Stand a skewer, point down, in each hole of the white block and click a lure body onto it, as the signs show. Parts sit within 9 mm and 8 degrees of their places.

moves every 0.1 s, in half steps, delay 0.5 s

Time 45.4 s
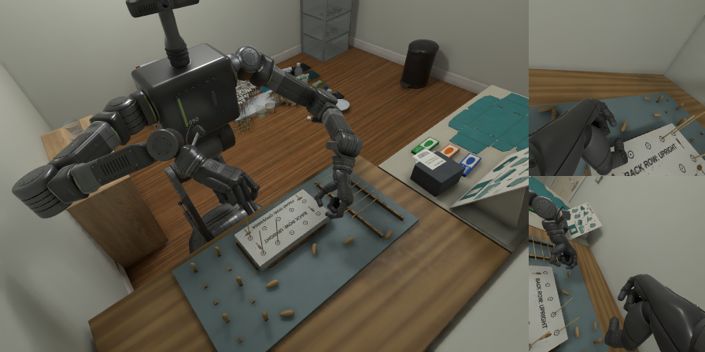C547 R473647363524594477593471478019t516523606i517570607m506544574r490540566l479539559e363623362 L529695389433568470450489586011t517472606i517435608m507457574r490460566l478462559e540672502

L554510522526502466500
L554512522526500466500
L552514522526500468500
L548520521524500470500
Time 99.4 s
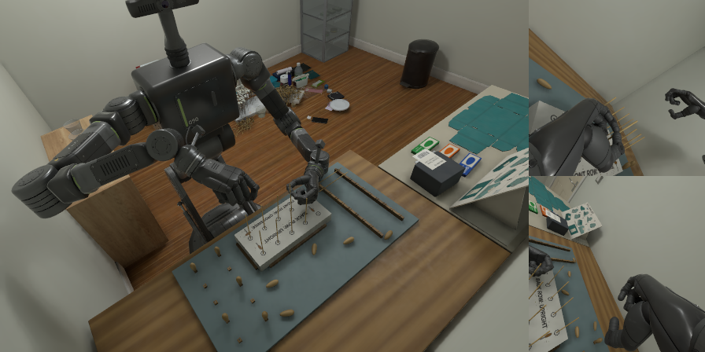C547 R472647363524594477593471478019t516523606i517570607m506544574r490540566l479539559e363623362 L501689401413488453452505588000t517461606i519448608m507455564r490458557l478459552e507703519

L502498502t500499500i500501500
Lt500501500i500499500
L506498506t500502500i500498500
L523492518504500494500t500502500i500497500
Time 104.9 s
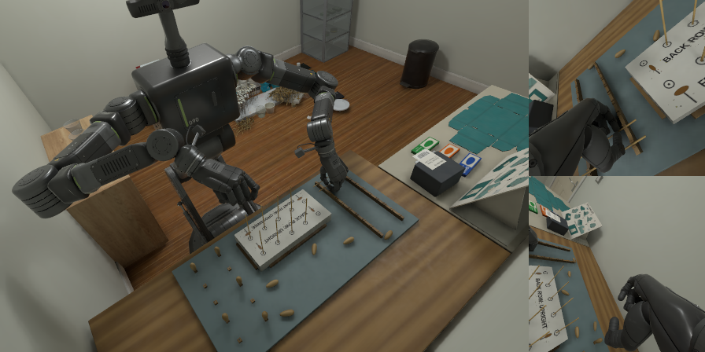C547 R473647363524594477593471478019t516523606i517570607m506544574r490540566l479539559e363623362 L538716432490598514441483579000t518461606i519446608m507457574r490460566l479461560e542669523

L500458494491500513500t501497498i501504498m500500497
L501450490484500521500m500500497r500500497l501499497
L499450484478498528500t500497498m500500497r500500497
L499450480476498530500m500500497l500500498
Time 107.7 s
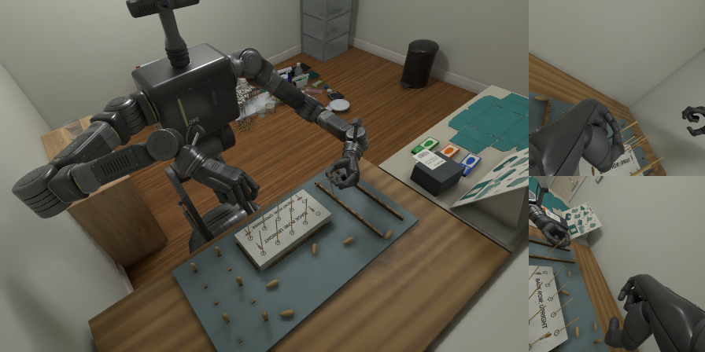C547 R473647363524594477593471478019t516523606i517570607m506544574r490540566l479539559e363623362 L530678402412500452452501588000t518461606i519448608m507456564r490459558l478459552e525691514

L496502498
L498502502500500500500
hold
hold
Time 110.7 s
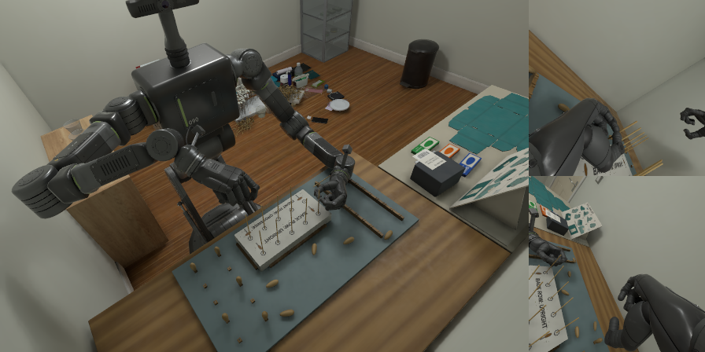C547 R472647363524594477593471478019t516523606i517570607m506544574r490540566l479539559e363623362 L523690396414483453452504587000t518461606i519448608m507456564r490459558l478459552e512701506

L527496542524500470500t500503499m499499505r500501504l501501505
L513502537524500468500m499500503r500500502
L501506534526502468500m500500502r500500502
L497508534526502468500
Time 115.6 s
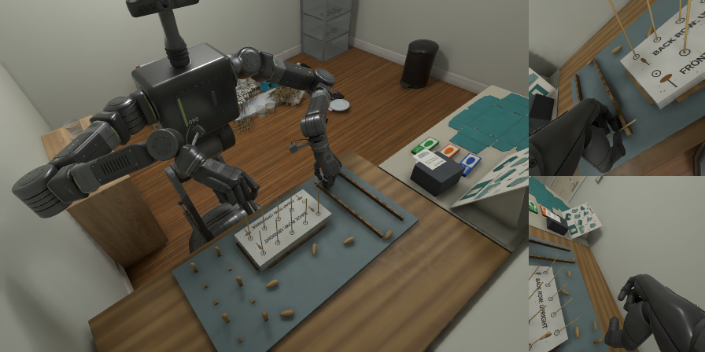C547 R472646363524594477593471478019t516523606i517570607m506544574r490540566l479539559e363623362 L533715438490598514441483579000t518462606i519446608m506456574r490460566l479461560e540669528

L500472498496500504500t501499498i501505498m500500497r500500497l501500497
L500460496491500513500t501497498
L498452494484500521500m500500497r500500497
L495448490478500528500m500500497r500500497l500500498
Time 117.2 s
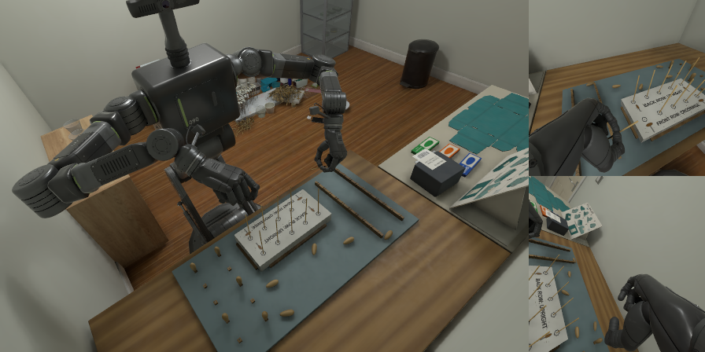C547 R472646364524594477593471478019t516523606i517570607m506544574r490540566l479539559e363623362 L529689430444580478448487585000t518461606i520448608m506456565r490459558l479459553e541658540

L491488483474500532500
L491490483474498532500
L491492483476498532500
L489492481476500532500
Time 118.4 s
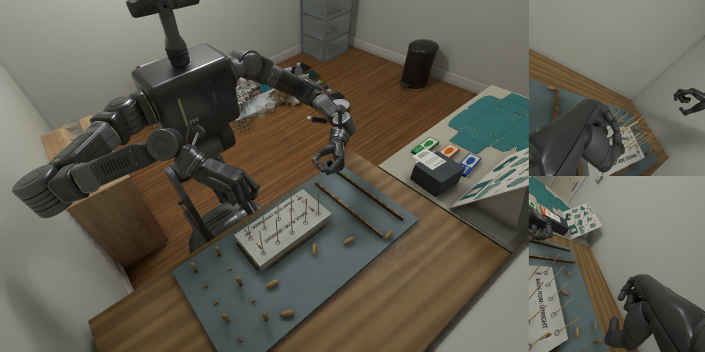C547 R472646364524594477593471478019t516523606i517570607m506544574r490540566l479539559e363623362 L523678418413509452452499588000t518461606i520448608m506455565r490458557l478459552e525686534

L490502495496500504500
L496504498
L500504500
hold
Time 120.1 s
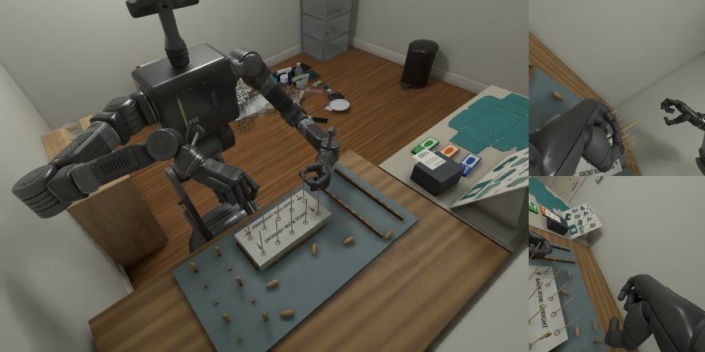C547 R472646363524594477593471478019t516523606i517570607m506544574r490540566l479539559e363623362 L512682410413484452451503587000t518461606i520448608m506455565r490458557l478459552e511700525

L500524500505500492500
L500516500503500492500
hold
hold
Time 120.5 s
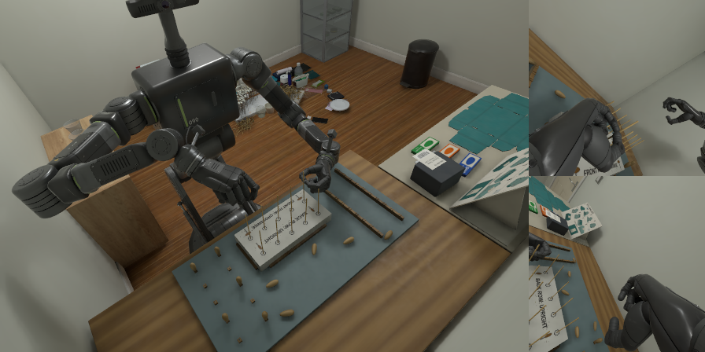C547 R472646363524594477593471478019t516523606i517570607m506544574r490540566l479539559e363623362 L513686410414484452451502587000t518461606i520448608m506455565r490458557l478459552e510700525

hold
R486518499510502499500 L500498502t500498499i500502499
R474540496520506499500 Lt501500500i500501500
R459562491530508498500 L502498504t500501500i500499500
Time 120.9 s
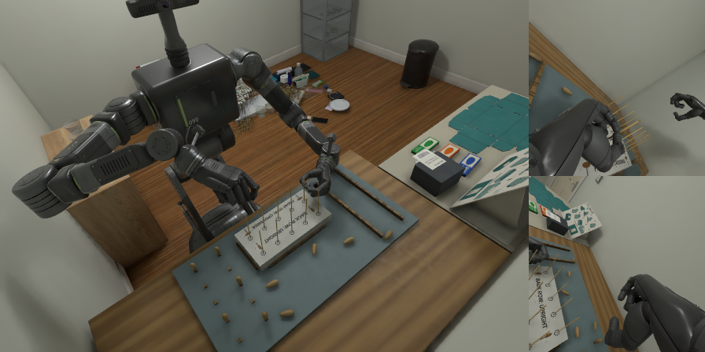C547 R472646363524594477593471478019t516523606i517570607m506544574r490540566l479539559e363623362 L513690410413489452452501587000t518461606i520448608m506455565r490458557l478459552e511700525

R453570489534508497500 L506496506t500502500i500498500
R451574490536508497500 L525490516t500503500i500497500
R453574491536510499500 L542484529502500498500t500508501i499491500m500501504r500501504l500500502e523480518
R453576489538510499500 L551482532505500490500t499512501i498486500m500501507l501502505e538466525
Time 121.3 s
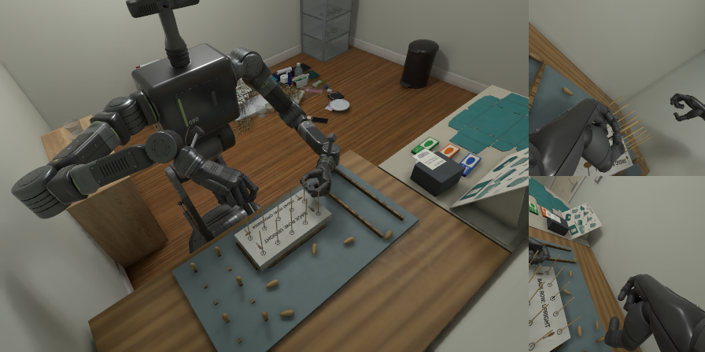C547 R470650363524596482592472474019t516523606i517570607m506544574r490540566l479539559e360625363 L513690410413489452452501587000t518461606i519448608m506455565r490458557l478459552e511700525

R453576489538510497500 L542482527510500479500t499512500i498486500m500501507l500501504e546458527
R451578490538510497500 L525486516514500471500m500500505r500500502
R451578490536510499500 L509490507518502467500m500500503r500500502l500500502
R451576490536508499500 L500492500519502464500
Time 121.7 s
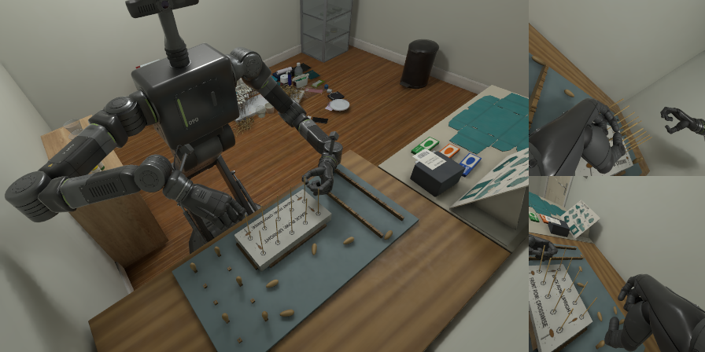C547 R461665362525597505590479462019t516523606i517570607m506544574r490540566l479539559e348632367 L517689413413489452451501587000t518464606i519444608m506455566r490458558l478459552e513698527

R453574491536508497500 L502492498517502465500r500500502
R461562493530508498500 L508494495517502463500r500500502l500500501
R471544494522506498500 L513498489517500463500
R484524497512502499500 L523500482517500465500r500500502l501500501
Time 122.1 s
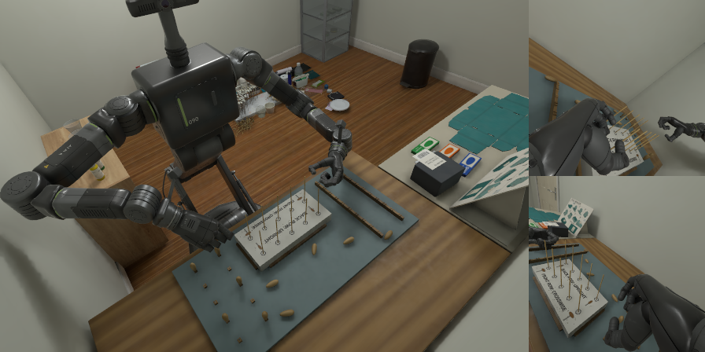C547 R451681361528592528587489452019t516523606i517570607m506544574r490540566l479539559e339636372 L523687417413510452452502588018t517476606i517430608m506456573r490459562l478460556e522690532

R490514499508502499500 L530504478519502464500r500501501
L542506471519502464500
R500502500 L549510464517500463500r500501501l500501501
L553512460517500465500
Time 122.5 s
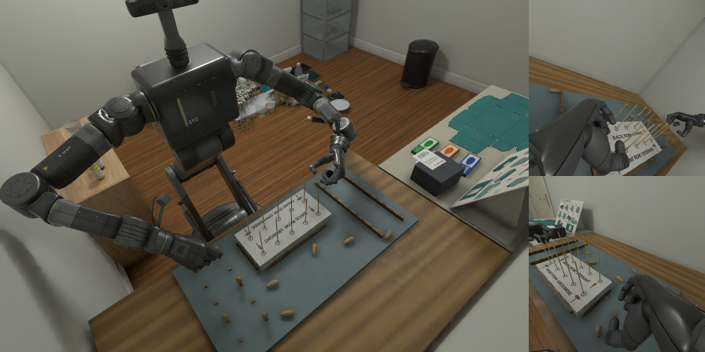C547 R443693360531584545584498446019t516523606i517570607m506544574r490540566l479539559e335639375 L525687415418537456454503589018t517476606i517430608m506456574r490459564l478460558e531680533

L555512460519500464500
R500498500 L555510460519502464500
L555512460517502463500
L553512460517500463500
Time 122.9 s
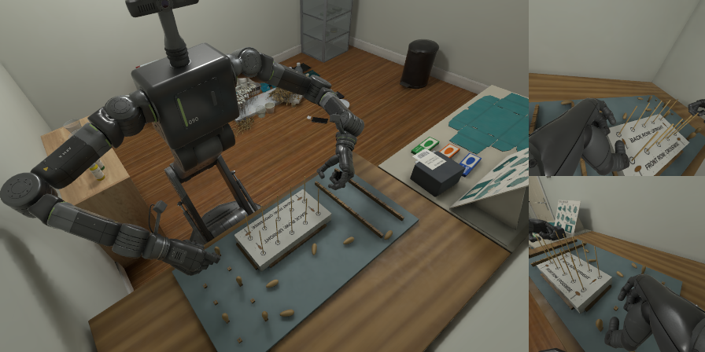C547 R442695360532582548584500445019t516523606i517570607m506544574r490540566l479539559e334640375 L533690410430562463455503589018t517476606i517430608m506456574r490460566l479460559e538674525

L553514458517500463500
L553512458517500463500
L555514460517502463500
L555514460517502463500
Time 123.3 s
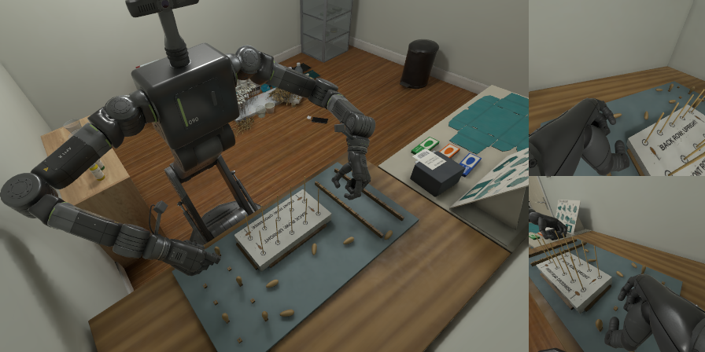C547 R442696360532582548584500445019t516523606i517570607m506544574r490540566l479539559e334640375 L545693402448581473457502590018t517476606i517430608m506456574r490460566l478461560e542670512

L553516460519500462500
L551514460517500463500
L553514460517500463500
L553516460517502463500
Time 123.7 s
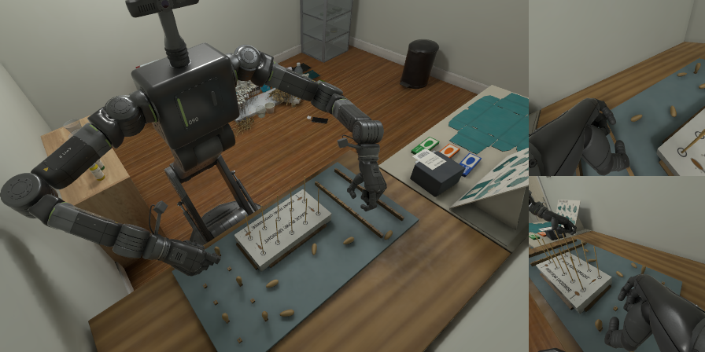C547 R442696360532582548584500445019t516523606i517570607m506544574r490540566l479539559e334640375 L557697393470594484458502591018t517476606i517430608m506456574r490460566l478461560e543666498

L549520462515502465500
L534532473510500475500
L519540487505500486500
L508534495502500494500
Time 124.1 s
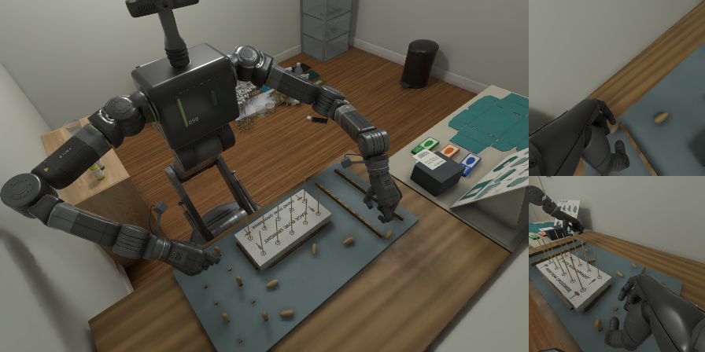C547 R442696359532582548584500445019t516523606i517570607m506544574r490540566l479539559e334640375 L569701385495600497459501591018t517476606i517430608m506456574r490460566l478461560e542662484

L504520500502500496500
hold
L500502502
hold
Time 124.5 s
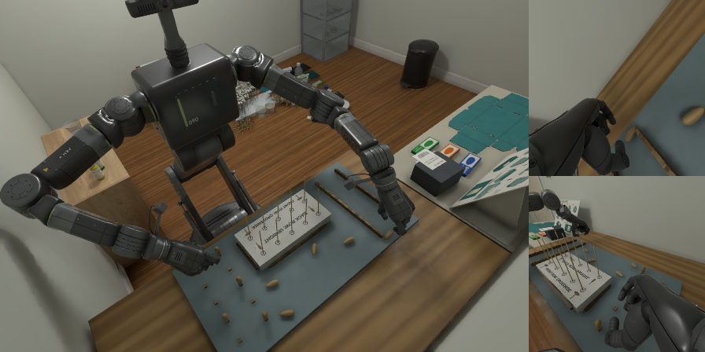C547 R442696359532582548584500445019t516523606i517570607m506544574r490540566l479539559e334640375 L577707380513599506460500592018t517476606i517430608m506456574r490460566l478461560e538660474

hold
hold
hold
hold
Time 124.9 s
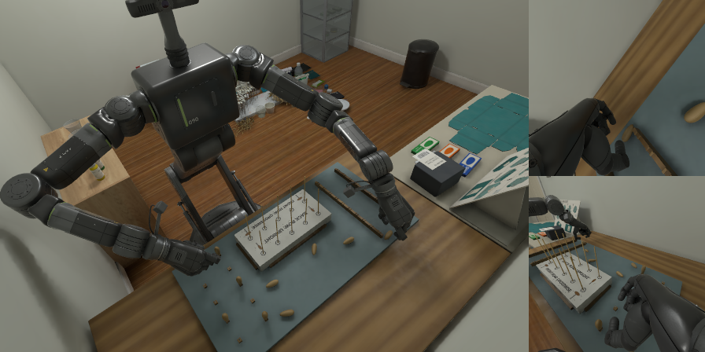C547 R442696359532582548584500445019t516523606i517570607m506544574r490540566l479539559e334640375 L578710379515599507460500592018t517476606i517430608m506456574r490460566l478461560e537661473

L500498504
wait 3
L500518504498502500500t500497500i500502500
L500534504i500503499m500500499r500500499l501500499
L500542504500502500500t500498500i500502500m500500501r500499500l501500500
L500530500500502500500t500501500i500501500m500500501r500499500
L500518502t500498499i500503499m500500499r500500498l500500499
Lt500499500i500501500m499500500r500501500l500500501
Li500502500m500500499r500500499l500500499
Lt500499501i500500501m500500501r500500501l500500501
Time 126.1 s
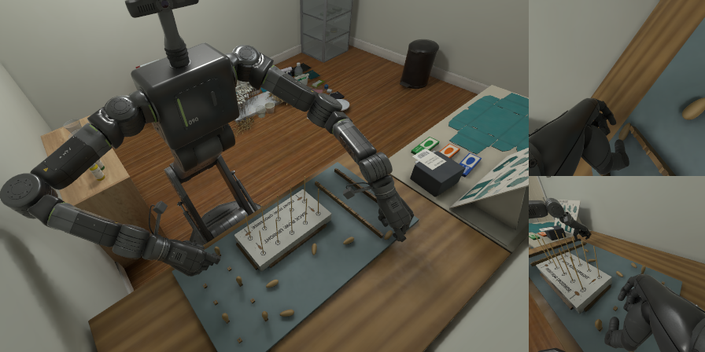C547 R442696360532582548584500445019t516523606i517570607m506544574r490540566l479539559e334640375 L578715380515599506461500592015t517474606i517432607m506456574r490460566l479461559e536663473

Lt500499500i500502500m501500500l500499500
Lt500496500i500505500m500500501l500500501
Lt500496500
Lt500496500i500505500
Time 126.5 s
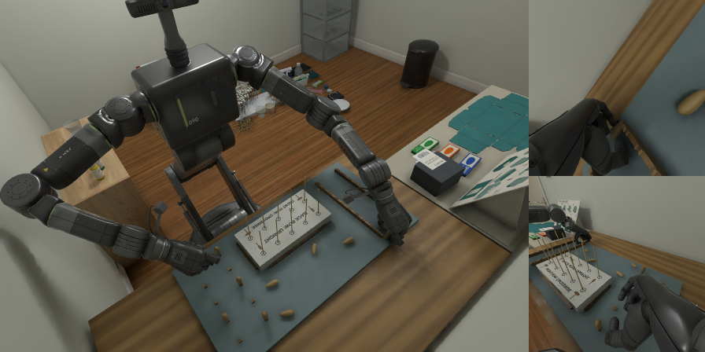C547 R442696360532582548584500445019t516523606i517570607m506544574r490540566l479539559e334640375 L578718380515599506462500592013t517473606i517434608m506457574r490460565l479461559e536664473

Li500505500
Lt500498500i500505500
Lt500501499i500501499l500500499
Lt501498498i501503497m500500498r500500498l501500498
Lt501496497i501505496m500500497r500500497l501500497
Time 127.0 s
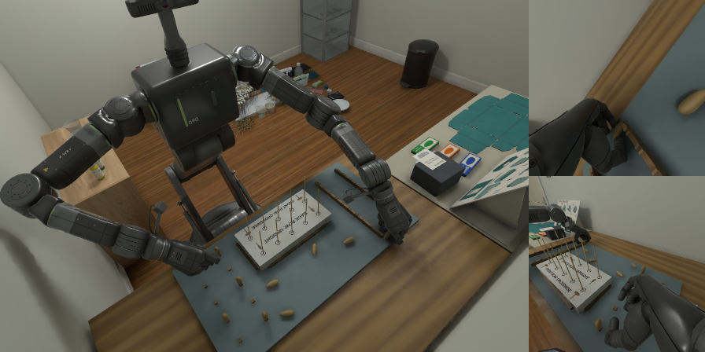C547 R442696359532582548584500445019t516523606i517570607m506544574r490540566l479539559e334640375 L578718380515599506462500592006t517469607i518438608m506457574r490460566l478461560e536664473

L498494502i501504498m500500497r500500497
L498484502t500495498i501506498m500500497r500500497l501500497e506490502
L490470507m500500497r500500497e513488511
L477454514500498500500t500495498m500500497r500500497l501499498e518490527
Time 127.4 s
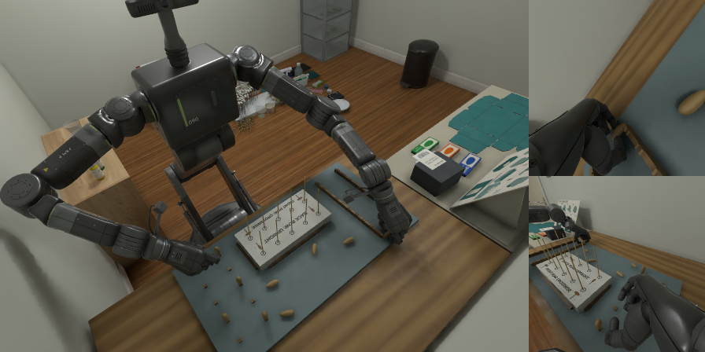C547 R442696359532582548584500445019t516523606i517570607m506544574r490540566l479539559e334640375 L578718380515599506462500592005t517469606i518441608m506457574r490460566l478461559e536664473

L456440525i501507497m500500497r500500497l500500498
L435430537500496500500
L423426544500494500500t500495498i501507497m500500497r500499497l500500498
L419426544500494502500
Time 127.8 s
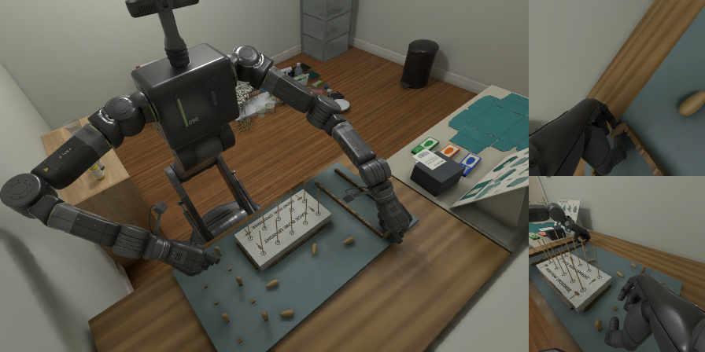C547 R442696359532582548584500445019t516523606i517570607m506544574r490540566l479539559e334640375 L577715380515599506462500592003t518467606i518441608m506457570r490460562l479461556e537663474

R500498502 L419424544500494502500m500500497l500499498
L419424544500494502500
L419426546502494500500m500499498r500499499l500499499
L417424546502494500500e511476507
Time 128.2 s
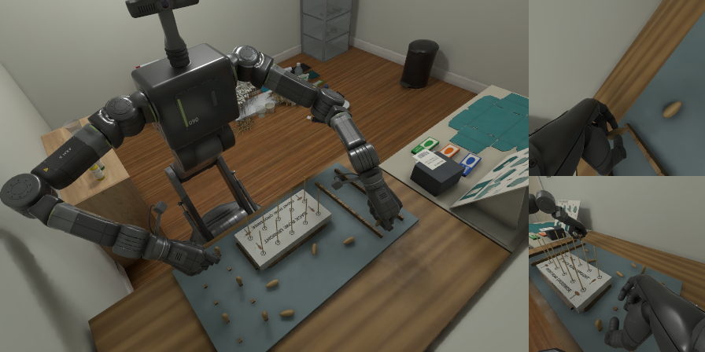C547 R442696360532582548584500445019t516523606i517570607m506544574r490540566l479539559e334640375 L566703386515599506459501591003t518467606i518441608m506457567r490460559l479461553e542662483

L415426546500494502500
L413430547500494502500m500499500r499499499l500499499
L409444549502492502500
L404462551502488502500e498490476
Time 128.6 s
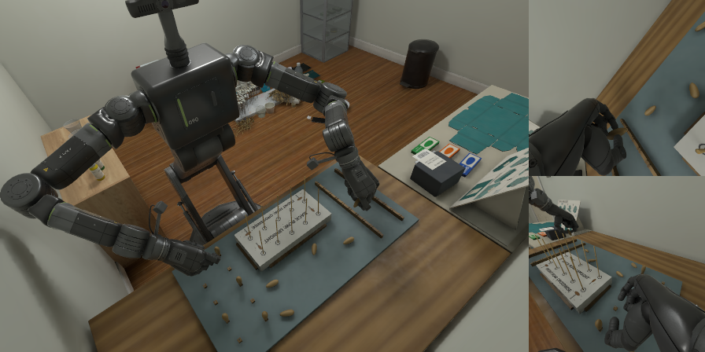C547 R442696360532582548584500445019t516523606i517570607m506544574r490540566l479539559e334640375 L549688395515599506455501589003t518467606i518441608m506456563r490459557l479460552e544660489

L413486547502488502500e501486480
L438504535500492500500e503482490
L463512521e504480496
L481510513502498502500e504484500
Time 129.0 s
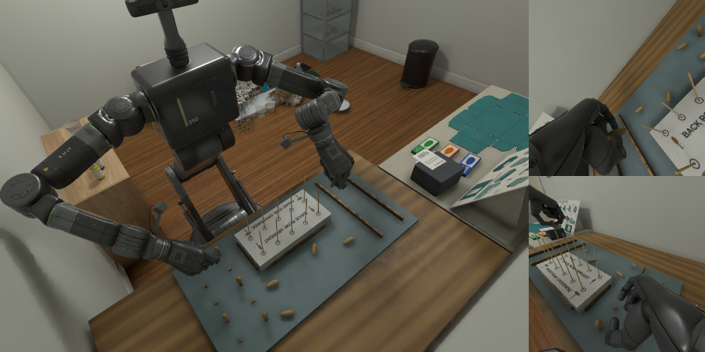C547 R442696360532582548584500445019t516523606i517570607m506544574r490540566l479539559e334640375 L532675404514599507451501587004t518467606i518441608m506455563r490458556l478459551e545657488

L492504507502498502500e504488498
hold
hold
L500498502
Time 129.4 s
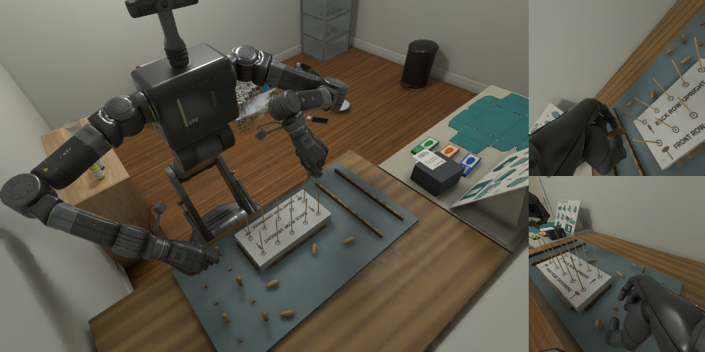C547 R442696360532582548584500445019t516523606i517570607m506544574r490540566l479539559e334640375 L518674411514599508446501584004t518467606i518441608m506455563r490458556l478458551e546654486

hold
L498500502i502508496r500499500
L492504503500496500500e498498494
L486510501500494500500e497494488
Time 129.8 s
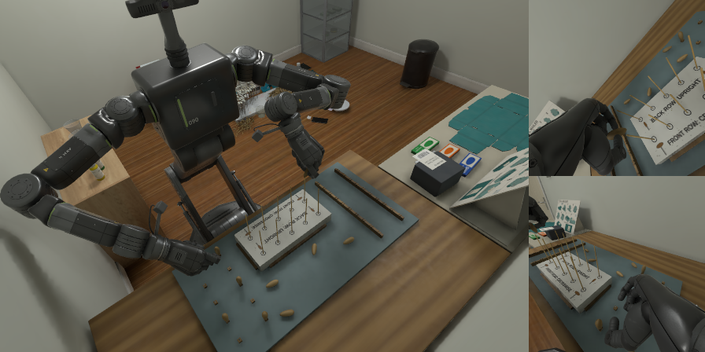C547 R442696360532582548584500445019t516523606i517570607m506544574r490540566l479539559e334640375 L517675412513599509445500584004t518467606i518441608m506455563r490458556l478458551e546652486

L488510501498494500500e499490492
L494508502e502490498
L500506502e502494502
L502508504
L502508504
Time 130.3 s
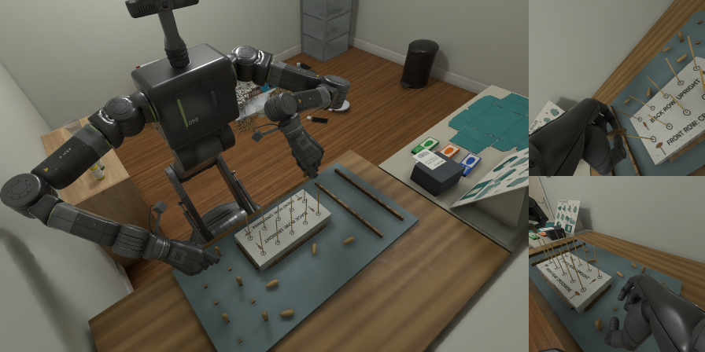C547 R442695360532582548584500445019t516523606i517570607m506544574r490540566l479539559e334640375 L516676412513599509444500583004t518467606i519442609m506455563r490457556l478458550e546652485

L500506502
L500504502
L500504502
hold
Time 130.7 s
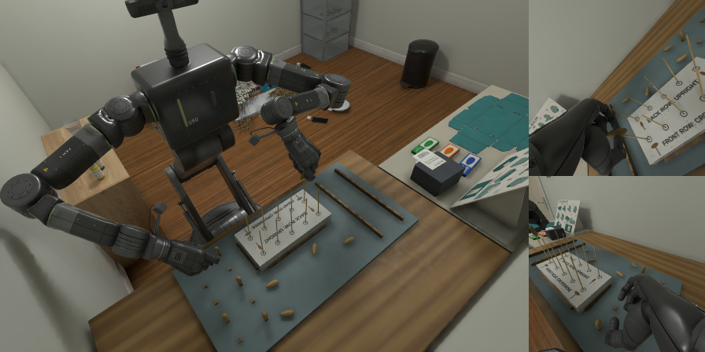C547 R442696360532582548584500445019t516523606i517570607m506544574r490540566l479539559e334640375 L515678411513599509442500582004t518467606i519442609m506455563r490457556l478458550e546651485

hold
hold
hold
hold
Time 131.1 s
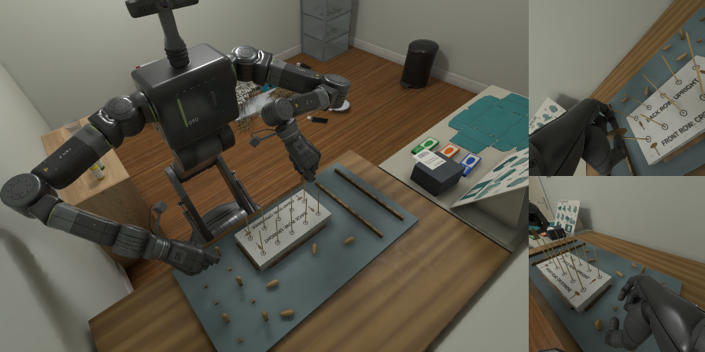C547 R442696360532582548584500445019t516523606i517570607m506544574r490540566l479539559e334640375 L515679411513599509442500582004t518467606i519442609m506455563r490457556l478458550e546651485

L500488502
L500478502
L502476502500496500500t501495498e501480492
L506482504500492500500e501476492
L508486503500488500500e504476494
L508492503500488500500e502482494
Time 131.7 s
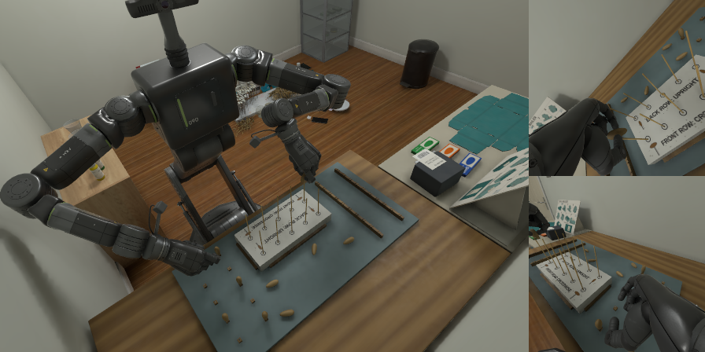C547 R442696360532582548584500445019t516523606i517570607m506544574r490540566l479539559e334640375 L515679411513599509442500582004t518467606i519442609m506455563r490457556l478458550e546651485

L504494502500492500500e502488496
hold
hold
hold
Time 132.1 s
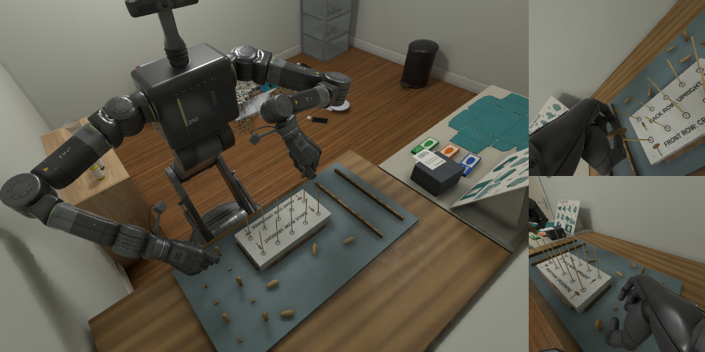C547 R442696360532582548584500445019t516523606i517570607m506544574r490540566l479539559e334640375 L516676412512599509439500579004t518467606i519442609m506455563r490457556l478458550e547647484

L502498504495502508500
L504498506487504517500
L507500508482504523500
L507500508480506528500
L505498508480506530500
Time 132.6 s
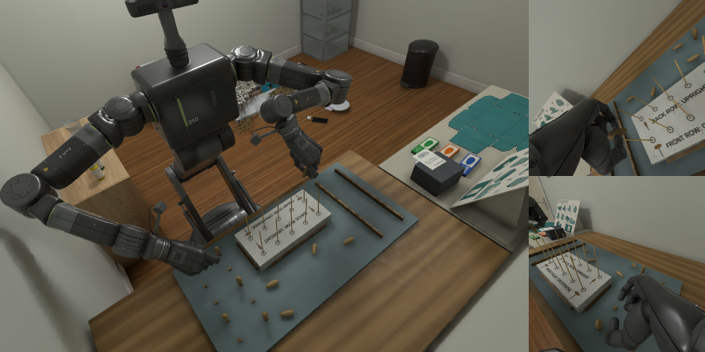C547 R442696360532582548584500445019t516523606i517570607m506544574r490540566l479539559e334640375 L516675412512599510436500577004t518467606i519442609m506455563r490457556l478458550e547646483

L505498508480506528500
L504500506478506528500
L504502506478506528500
L504502506478506530500
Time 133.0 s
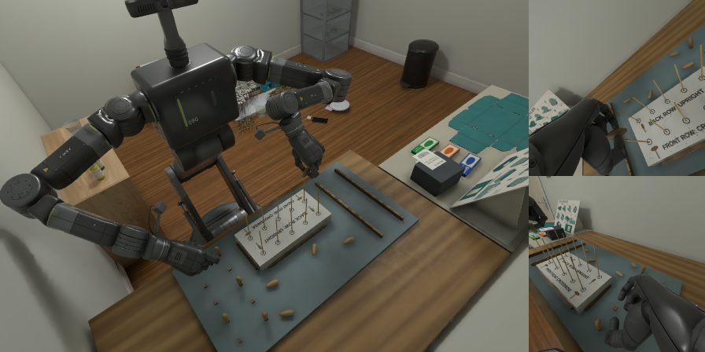C547 R442696360532582548584500445019t516523606i517570607m506544574r490540566l479539559e334640375 L517675412500600501438499578004t518467606i519442609m506455563r490457556l478458550e549648493

L504500506480504530500
L504500506480504528500
L504502506480506528500
L504502506482506523500
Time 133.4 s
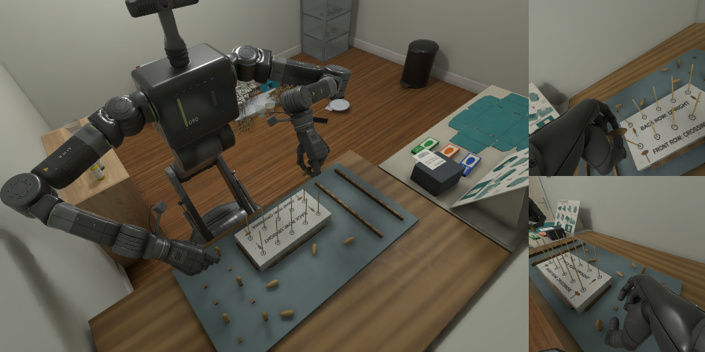C547 R442696360532582548584500445019t516523606i517570607m506544574r490540566l479539559e334640375 L517675412480597487442499581004t518467606i519442609m506455563r490457556l478458550e550652506

L504500504487502519500
L502500502491502511500
L500500500494502506500
hold
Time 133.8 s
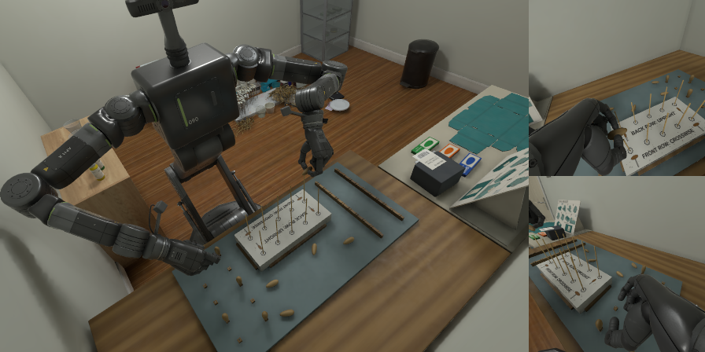C547 R442696360532582548584500445019t516523606i517570607m506544574r490540566l479539559e334640375 L517676412461589475445499583004t518467606i519442609m506455563r490457556l478458550e549653518

hold
L500500502
hold
hold
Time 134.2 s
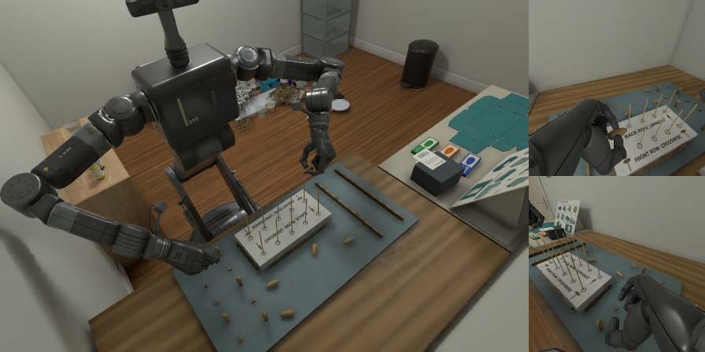C547 R442695360532582548584500445019t516523606i517570607m506544574r490540566l479539559e334640375 L517676413451581469447500585004t518467606i519442609m506455563r490457556l478458550e548654524

hold
L508492503500494500500t502495499i501508495
L516486505500490500500
L514488503
L506494502
hold
Lt500496498i500505497
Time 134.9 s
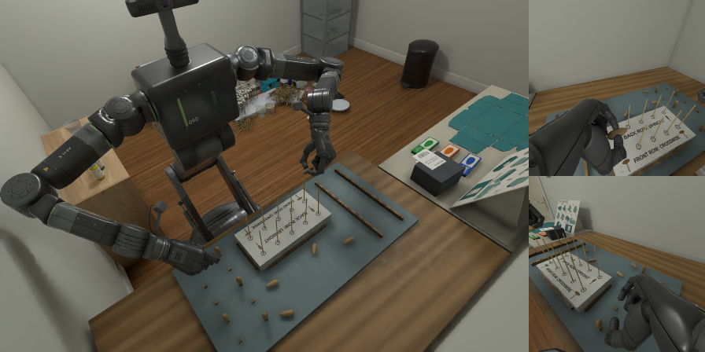C547 R442696360532582548584500445019t516523606i517570607m506544574r490540566l479539559e334640375 L517676413450581469447500585004t518467606i519442609m506455563r490457556l478458550e548654524

Lt499498499i500503498m500500501r500500501l501500501
Lm500501502r500501502l501501502
L498500500m500501503
L490504499500502500500r500501502l500501502
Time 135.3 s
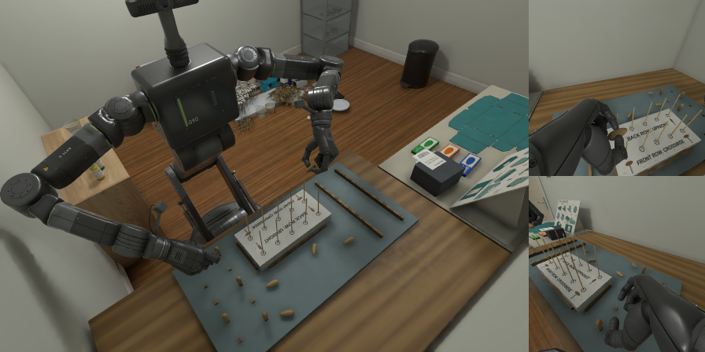C547 R442695360532582548584500445019t516523606i517570607m506544574r490540566l479539559e334640375 L519674413452581467443500583004t519467607i519442608m506455563r490457556l478458550e548653525

L482510499500504500500
L478512498500506500500
L478510498500506500500e502502494
L482508499
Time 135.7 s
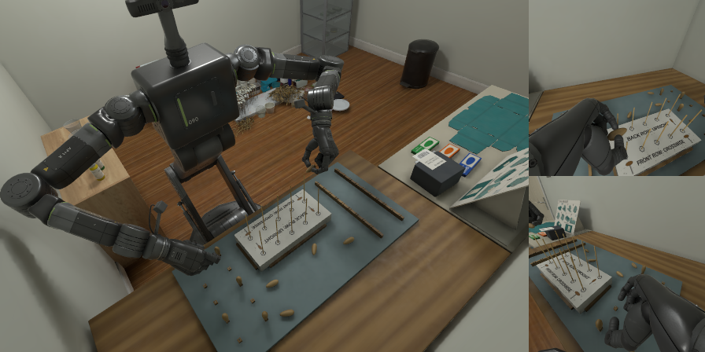C547 R442696360532582548584500445019t516523606i517570607m506544574r490540566l479539559e334640375 L519674413452581467443500583004t518467607i519442608m506455564r490458557l479459552e548653524

L488506499500504500500
L494506500
L498506500
L500506502
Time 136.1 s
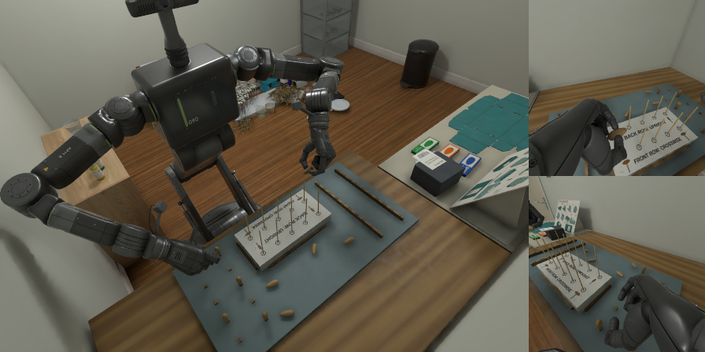C547 R442696360532582548584500445019t516523606i517570607m506544574r490540566l479539559e334640375 L516676412451581468446500584004t518467607i519442608m506456566r490458559l478460553e548654523

L500508502
L500508502
L500506500
L504504498
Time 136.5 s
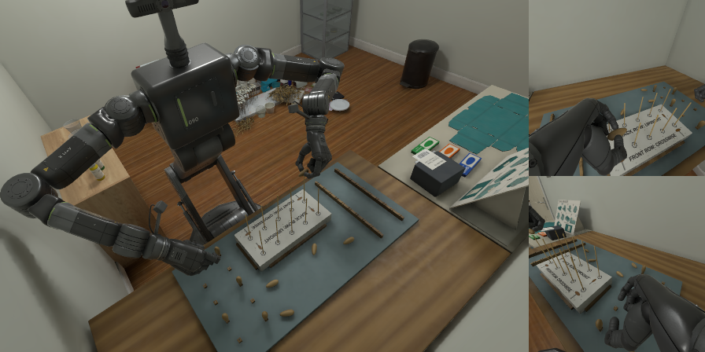C547 R442695360532582548584500445019t516523606i517570607m506544574r490540566l479539559e334640375 L514678412450581469448500585004t518467607i519442608m506456566r490458559l478460553e548655523

L506502494
L505500492
L505498492
hold
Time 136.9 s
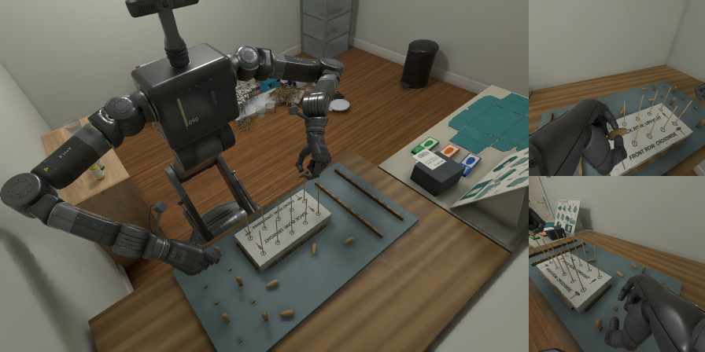C547 R442695360532582548584500445019t516523606i517570607m506544574r490540566l479539559e334640375 L514679412450581469448500585004t518467607i519442608m506456566r490458559l478460553e547655523

hold
hold
Li500503498m500500501
L500496502t500499500i500501500m500500501
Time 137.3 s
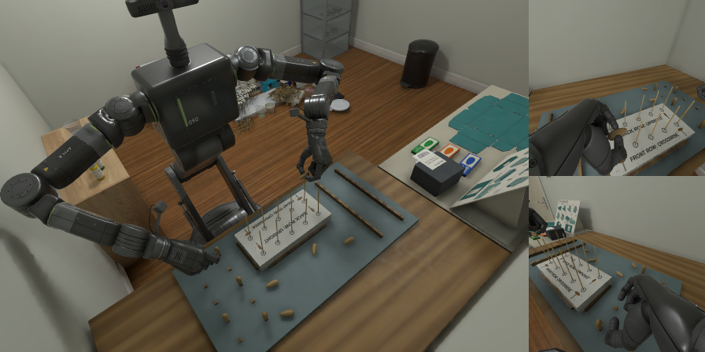C547 R442696360532582548584500445019t516523606i517570607m506544574r490540566l479539559e334640375 L514680411450581470448500585004t518467607i519442608m506456566r490458559l478460553e547656521

Lt500501500i500499500m500500499
Lt500502500i500499500m500500499
Lt500502500i500498500
Lt500504500i500495500m500500502r500500501l500500501
